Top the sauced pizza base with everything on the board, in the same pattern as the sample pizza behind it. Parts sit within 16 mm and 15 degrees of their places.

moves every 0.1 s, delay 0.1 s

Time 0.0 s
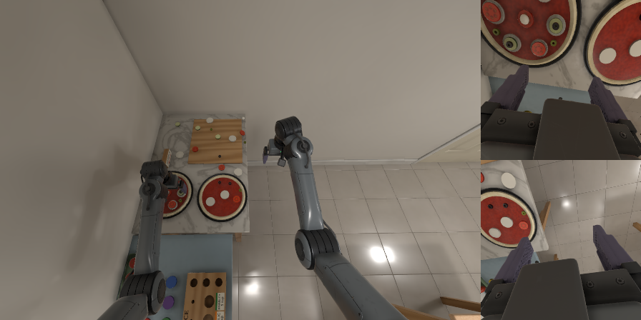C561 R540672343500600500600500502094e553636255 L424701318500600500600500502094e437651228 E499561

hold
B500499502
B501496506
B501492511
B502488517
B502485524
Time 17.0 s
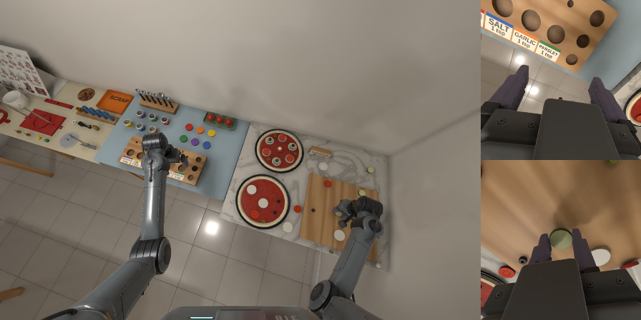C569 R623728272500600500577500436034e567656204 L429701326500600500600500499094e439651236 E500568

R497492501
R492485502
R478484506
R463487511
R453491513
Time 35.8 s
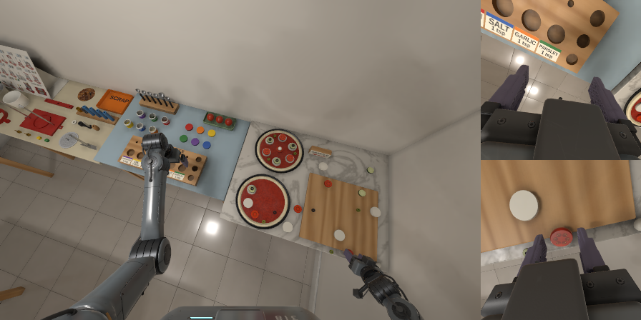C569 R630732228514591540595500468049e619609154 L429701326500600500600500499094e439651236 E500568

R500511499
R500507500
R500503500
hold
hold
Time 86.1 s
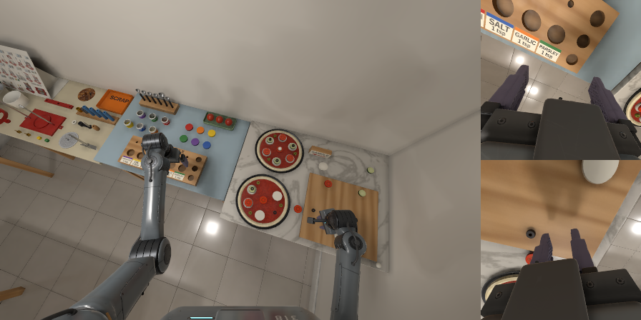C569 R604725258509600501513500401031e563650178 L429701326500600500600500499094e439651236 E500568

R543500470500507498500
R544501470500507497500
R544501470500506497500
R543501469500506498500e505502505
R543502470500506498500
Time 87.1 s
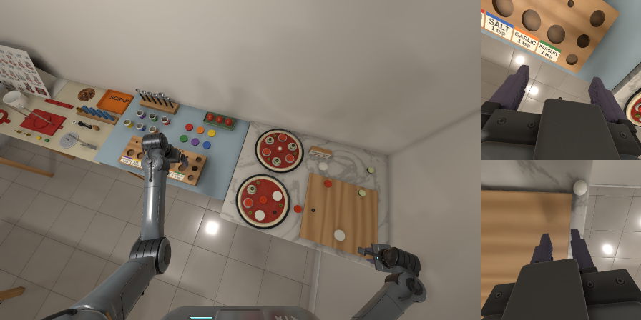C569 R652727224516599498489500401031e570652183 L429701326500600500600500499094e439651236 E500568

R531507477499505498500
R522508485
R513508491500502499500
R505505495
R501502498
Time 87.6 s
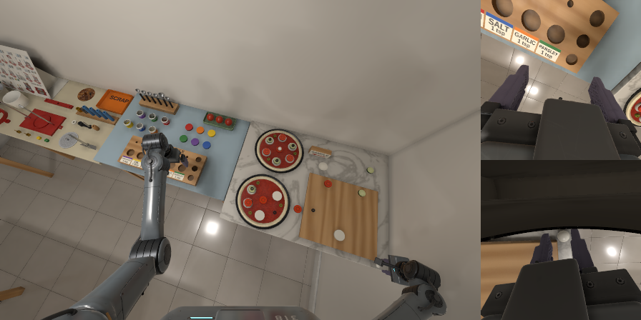C569 R664731215518598497482500402031e578651182 L429701326500600500600500499094e439651236 E500568

hold
hold
R499504500501506503500
R498508500502511506500
R498508501502513507500
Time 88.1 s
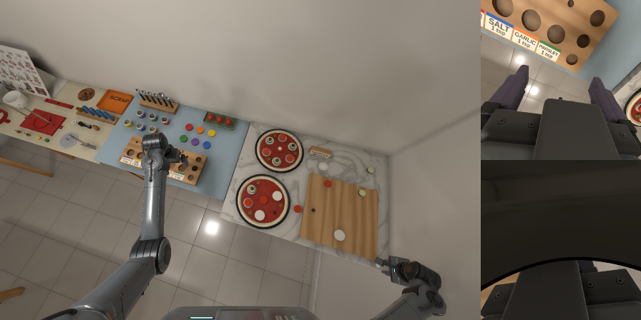C569 R664733215514599497474501403031e579652186 L429701326500600500600500499094e439651236 E500568

R498508500502513507500
R499510500501508504500
R499511500500502501490
R499509500
R500505500500500500500
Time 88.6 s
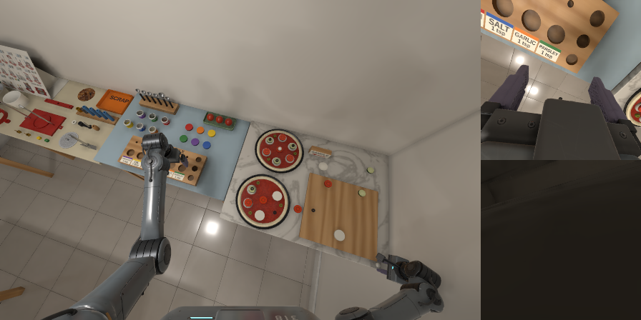C569 R663738215507600497463500407030e581652190 L429701326500600500600500499094e439651236 E500568

R501502500
hold
hold
R499492500
R496484502500498500500
R483482510500492500500e484503499
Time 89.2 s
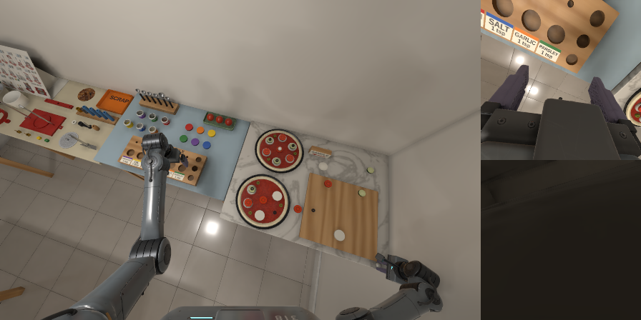C569 R663736215507600497463500407021e579653191 L429701326500600500600500499094e439651236 E500568

R469483519500486500500e475503497
R460487523500483500500e470502496
R456490526500482501500e470500495
R455492526500481501500e473499492
R455494526500481500500e476497488
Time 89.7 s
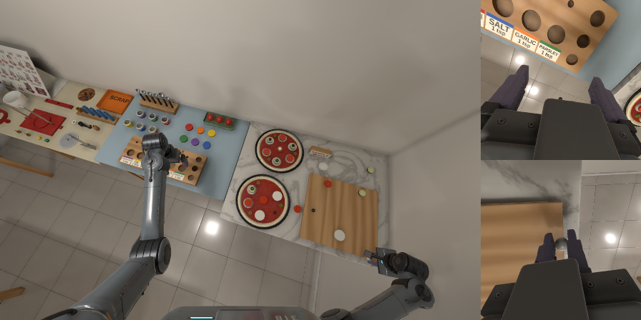C569 R644728226507600499491500400021e564653188 L429701326500600500600500499094e439651236 E500568

R455495526500481500500e480496486
R455495527500481501500e486494484
R455496527500481501500e492494483
R455497527500481500500
R455498527501482500500
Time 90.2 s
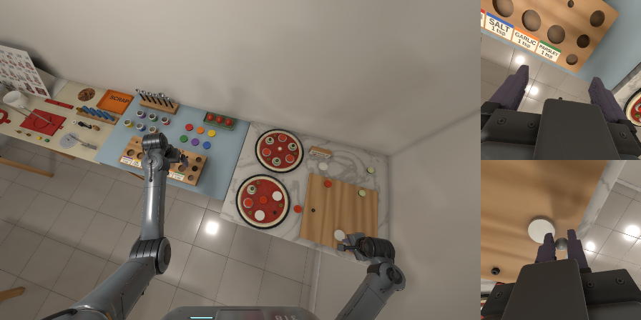C569 R619726241507600502527499404021e559650177 L429701326500600500600500499094e439651236 E500568

R455498527501482501500
R455498527500481501500
R455498527500481500500
R454499527500481500500
R454500526500481501500
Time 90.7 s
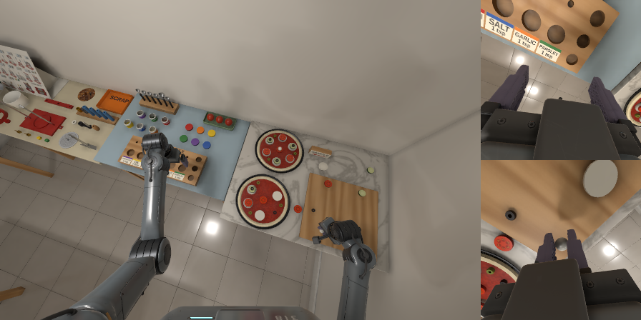C569 R591724258506600504563499422021e569648172 L429701326500600500600500499094e439651236 E500568

R454500527501481501500
R454500526500481501500
R455500526500481500500
R454500528500481500500
R455501526500482501500
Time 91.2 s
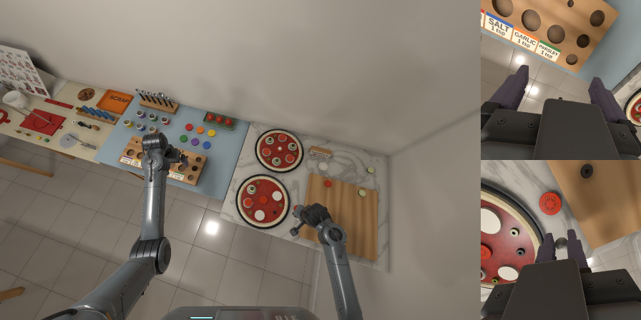C569 R569724271504600506585499447021e579651184 L429701326500600500600500499094e439651236 E500568

R454502527500482501500
R454503526500481500500
R456503526500481500500
R460505524500483501500e494504538
R464506520500486501500
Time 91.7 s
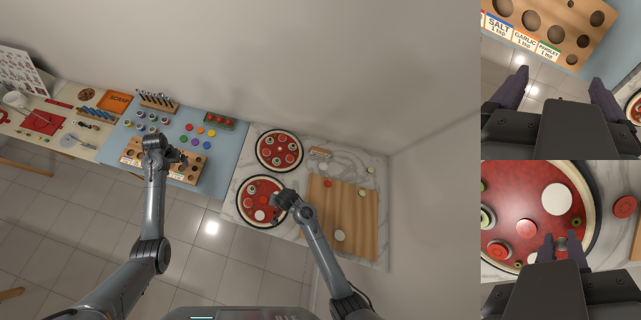C569 R542726287502600507598500483021e578655205 L429701326500600500600500499094e439651236 E500568

R475507514500490501500
R484508509500494501500
R494505504
R498501501
hold
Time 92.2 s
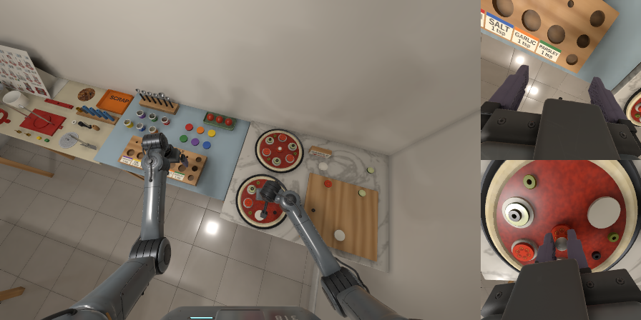C569 R534729292500600507600500493021e576655213 L429701326500600500600500499094e439651236 E500568

R500500500
R500501500
R500507500
R500513500501499500500
R501512500
R501508500500500500505
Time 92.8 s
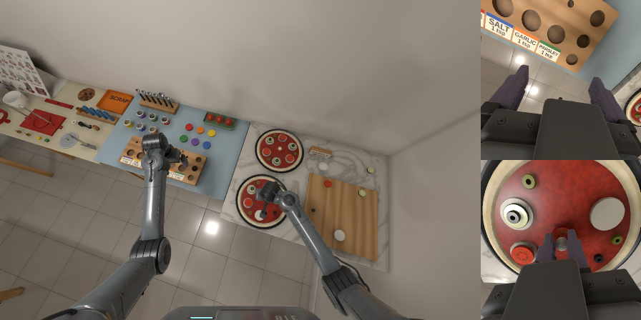C569 R534733292500600508600500493021e578654215 L429701326500600500600500499094e439651236 E500568

hold
R499501500
hold
hold
hold
R501492499
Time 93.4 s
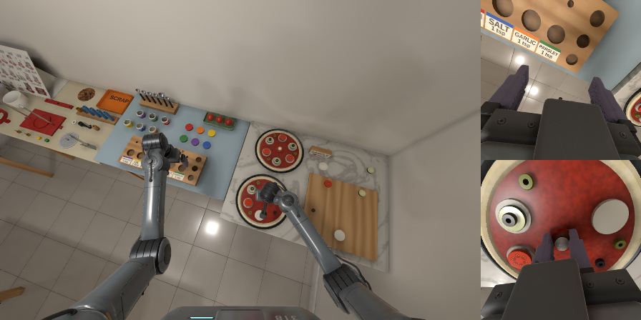C569 R534734292500600507600500493026e578654215 L429701326500600500600500499094e439651236 E500568

R503484498500500500533
R513481493500502500500
R527481487499504500500
R539485480499505499500
R544490478499505499500
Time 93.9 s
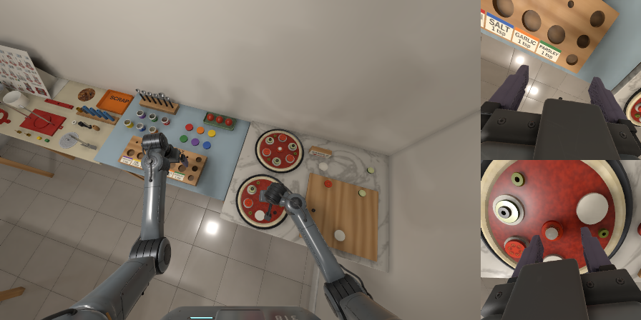C568 R542726287500600507599500489059e578655203 L429701326500600500600500499094e439651236 E500568

R547493477499505500500
R547495477499505500500
R546496477498505500500
R546497478498505500500
R546499477499506500500e489497484
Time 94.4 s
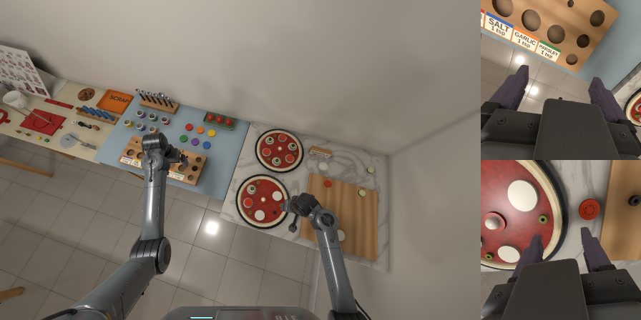C569 R570722273500600504598500479059e571653186 L429701326500600500600500499094e439651236 E500568

R547499477499506500500
R547500478499505500500
R545501478499505500500
R547502477498505499500
R547503477498505499500
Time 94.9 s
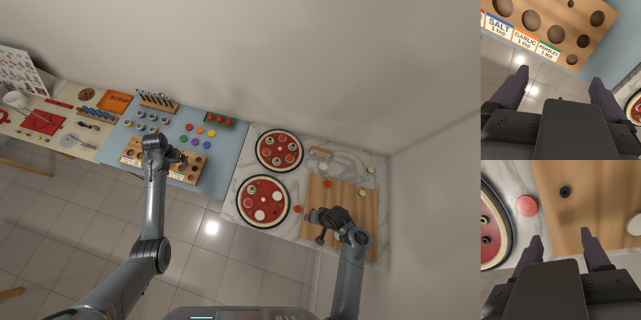C569 R596722260501600502595500469059e564652184 L429701326500600500600500499094e439651236 E500568

R546504478499505500500
R544505478499505500500
R540507481499505500500
R533508484499504500500
R523509489499503500500
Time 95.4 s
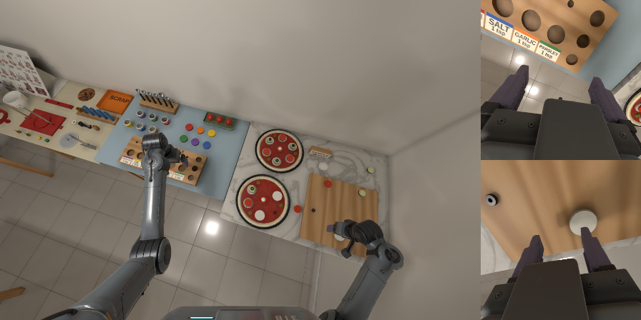C569 R617725249500600501592500461059e568653188 L429701326500600500600500499094e439651236 E500568

R514509494
R506506497
hold
hold
hold
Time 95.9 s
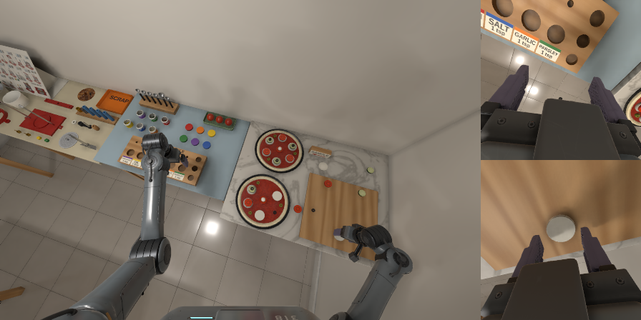C569 R622728247500600500591500459059e572653186 L429701326500600500600500499094e439651236 E500568

R501507500
R501514501
R501514501
R500512501500501500489
R500509500
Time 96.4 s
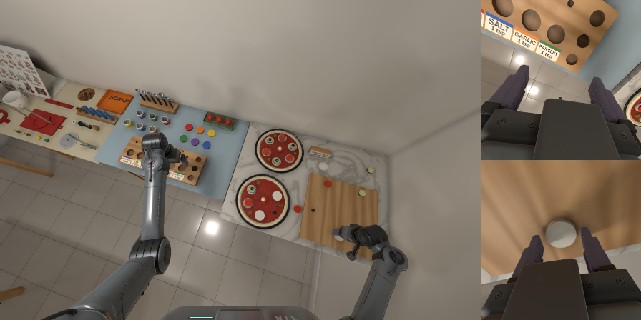C569 R623734247500600500591500459059e576651184 L429701326500600500600500499094e439651236 E500568

R500505500
R500502500
hold
hold
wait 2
R498493501
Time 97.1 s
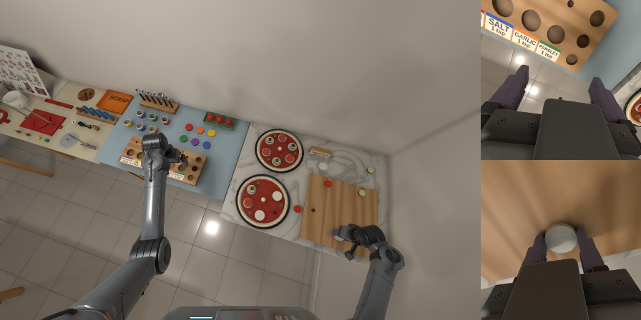C569 R623736247500600500591500459048e577651183 L429701326500600500600500499094e439651236 E500568

R494486504
R483483513
R471484521
R463487526500499500500
R459490529
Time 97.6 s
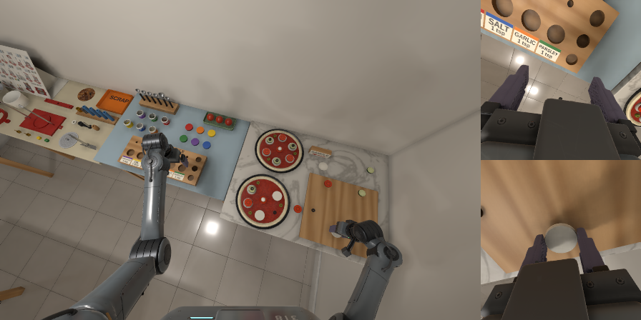C569 R613728254500600500591500459048e568653187 L429701326500600500600500499094e439651236 E500568

R458493530
R457495531
R458497531
R458498531
R457498531
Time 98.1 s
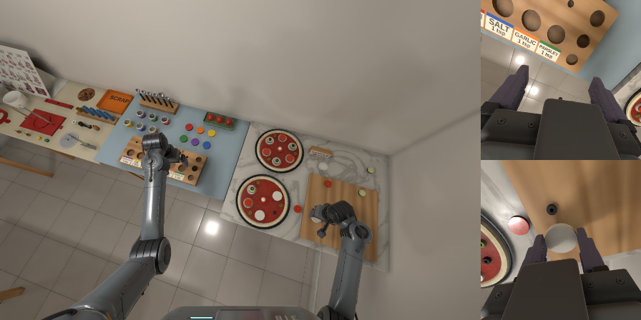C569 R590725271501600500591499459048e567654191 L429701326500600500600500499094e439651236 E500568

R457499531
R457500531
R458501530
R458502530
R457502531
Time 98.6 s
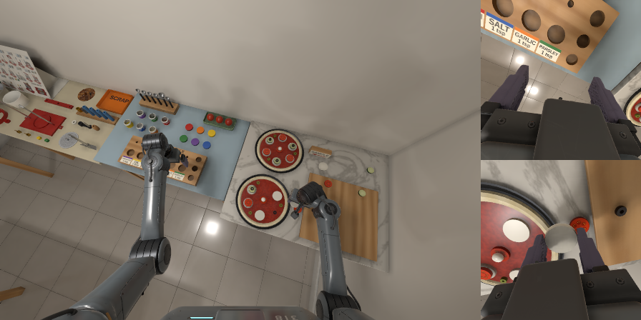C569 R566725288501600500591499459048e570655204 L429701326500600500600500499094e439651236 E500568

R458503531
R459505530
R463507526
R469508522
R479509515e499496523
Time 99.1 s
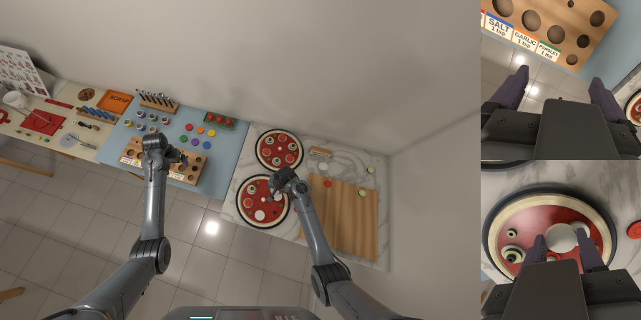C569 R545728304501600500591499459048e568654222 L429701326500600500600500499094e439651236 E500568

R488509509
R496506504
hold
hold
hold
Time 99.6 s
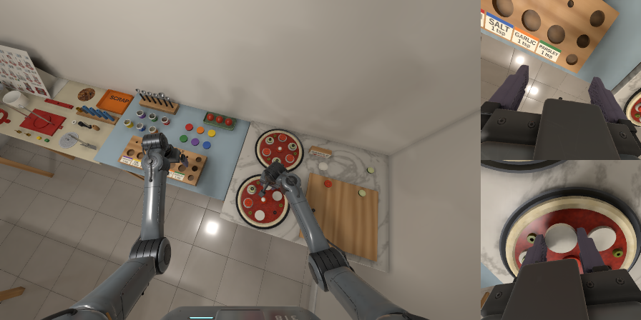C569 R540731308500600500591500459048e568653227 L429701326500600500600500499094e439651236 E500568

R500507500501500501500
R500514501
R501513501
R500507501500500500505
R500503500
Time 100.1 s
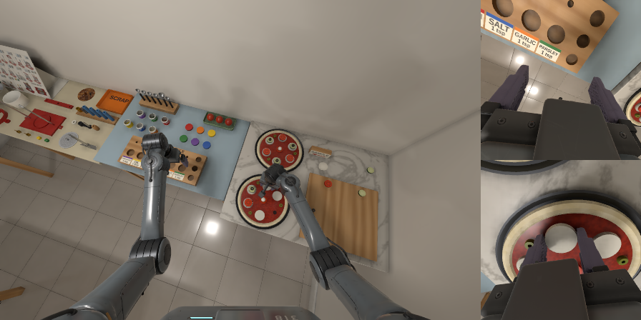C569 R540736308500600501591501459048e569653228 L429701326500600500600500499094e439651236 E500568

hold
R500500500
hold
hold
R501492500
R504484499500500500492
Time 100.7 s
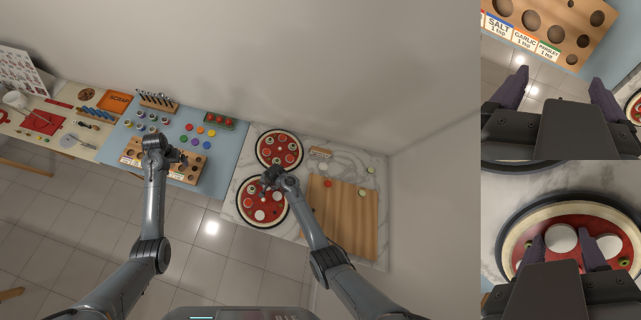C569 R540735308500600501591501459053e569653228 L429701326500600500600500499094e439651236 E500568

R516482498500504500500
R531483497500508500500
R543486496500510500500
R549489496500512500500
R551493495500512500500
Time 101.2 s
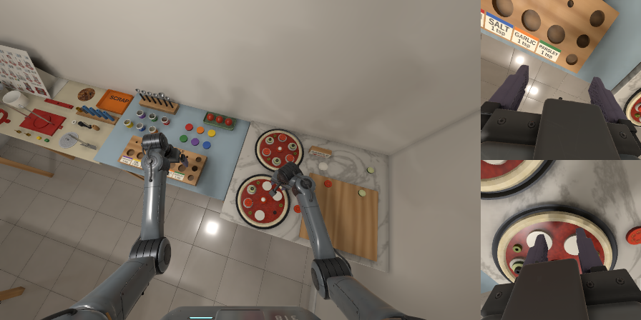C569 R558726306499600501584501446045e570655220 L429701326500600500600500499094e439651236 E500568

R552495495499512499500
R552496495499512499500
R552497496500512500500
R552498495500511500500
R552498495500511499500
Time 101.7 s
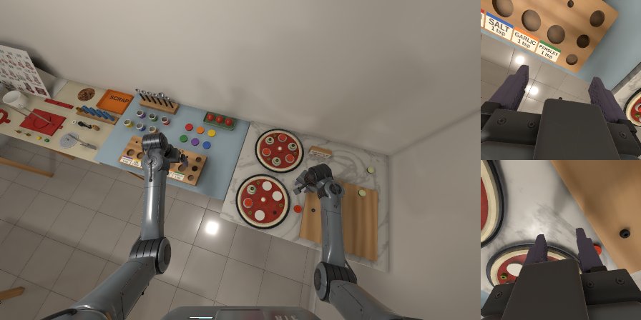C569 R587724303499600500570501429045e572655217 L429701326500600500600500499094e439651236 E500568

R552499496500512499500
R552500496500512500500
R551501495500512500500
R551501495500512499500e521495510
R552503495500512499500
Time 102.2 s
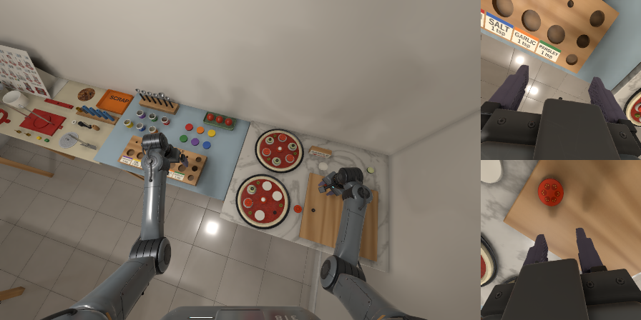C569 R615725300500600500552500415045e579653221 L429701326500600500600500499094e439651236 E500568

R553503496500511499500
R551504495500511500500
R550505495500512500500
R544507496500510500500
R537508496500508499500
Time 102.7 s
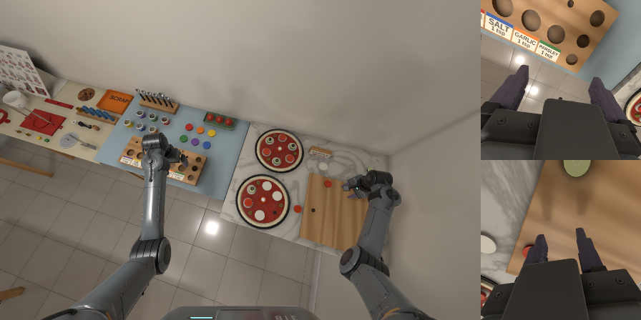C569 R645728297499600500531500405045e593648228 L429701326500600500600500499094e439651236 E500568

R525509497500506499500
R515509498500503500500
R506505500500501500500
R502501500
hold
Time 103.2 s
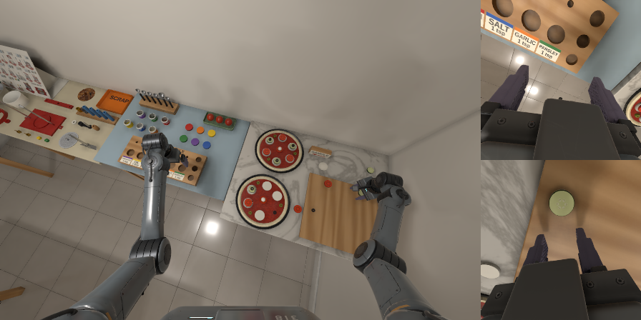C569 R651731297500600500527500404045e599645231 L429701326500600500600500499094e439651236 E500568

hold
hold
B504493501
B511482503
B519470506
B526461508
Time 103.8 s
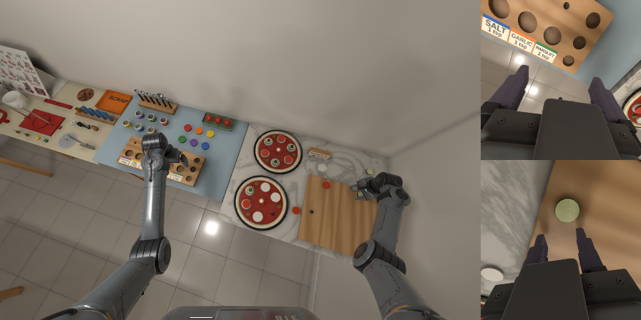C568 R647726302500600500529500404045e597640236 L424696326500600500600500502094e437646237 E500568

B530454509
B532451509
B531452508
B528457508
B523464507
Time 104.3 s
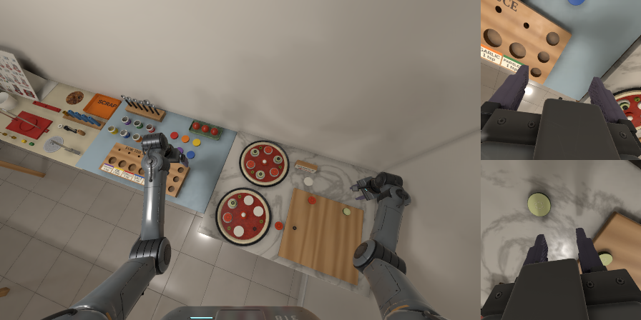C568 R653725301500600500528500404045e599639233 L431695328500600500600500500094e439645237 E500568

B517474505
B509487503
hold
hold
hold
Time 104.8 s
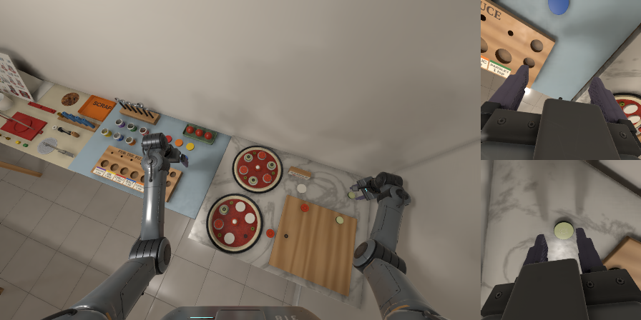C568 R642726298500600500527500404045e591640233 L420696327500600500600500500094e431646237 E500568

hold
hold
hold
R501508499500501500500
R502515498
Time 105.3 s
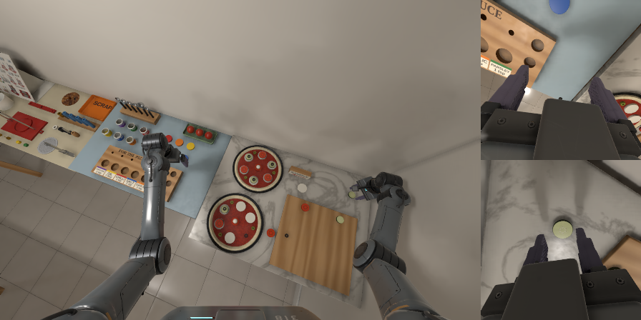C568 R643729298500600500527500404045e592640234 L421696328500600500600500500094e431646238 E500568

R501516498
R500513499500500500489
R500510500
R500506500
hold
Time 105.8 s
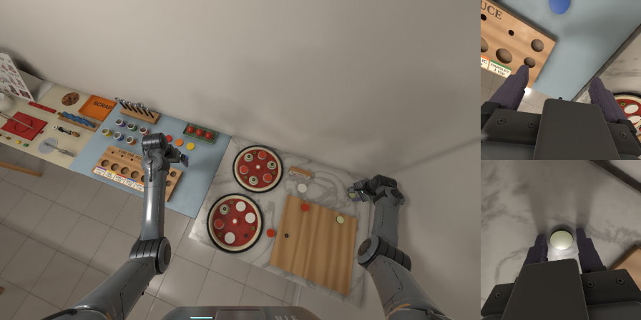C568 R643734298500600500527500404045e594638236 L421696327500600500600500500094e431646237 E500568

hold
hold
R500501500
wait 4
R497493499
R491486498
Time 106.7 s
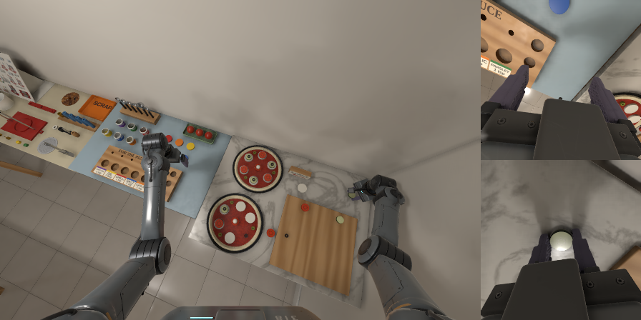C568 R643734298500600500527500404034e593639235 L421696327500600500600500500094e431646238 E500568

R477485493500499500500
R464487488
R454490484500498500500
R450491483500497500500
R448492483500497500500
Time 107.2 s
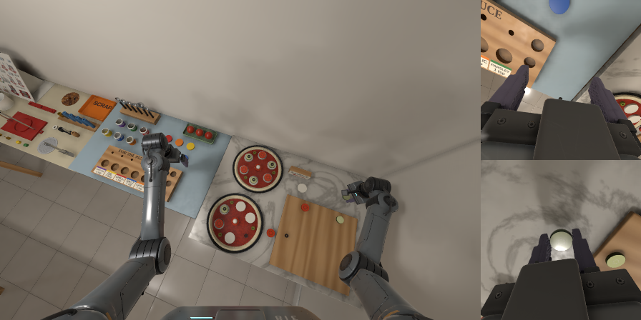C568 R623726292500600501529500404034e575648220 L421696327500600500600500500094e431646238 E500568

R448494483499497500500
R447495483499497500500
R448496483500498501500
R448496483500498501500
R448496484500497500500
